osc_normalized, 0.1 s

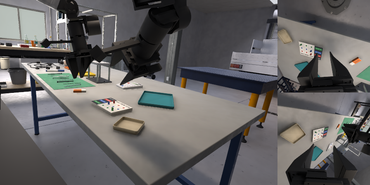R 392 -195 168, 30 70 -65, -4 69 72, 62. L 398 47 121, 15 -21 -97, -19 95 -23, 38. Camera 84 -553 241, 73 64 -26, 68 -73 9

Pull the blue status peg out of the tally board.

[0.042, 0.005, -0.013, 0.077, 0.045, -0.006, -0.57, 0.069, -0.071, -0.029, 0.060, -0.069, -0.049, 0.12]
